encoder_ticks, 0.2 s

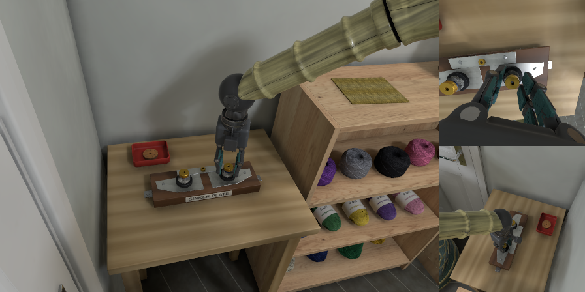R joints 142 14 24 104 -35 -49 75, 732 -132 904, 0 -1 -100, -63 -77 0, 35. Torso joints 501. Base. Camera 242 250 1512, 61 -43 -66, -52 -85 7
3665,2209,2317,3234,1651,1492,2904,35,501,0,0,2048

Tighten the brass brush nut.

3635,2265,2379,3233,1563,1450,2657,36,501,0,0,2048
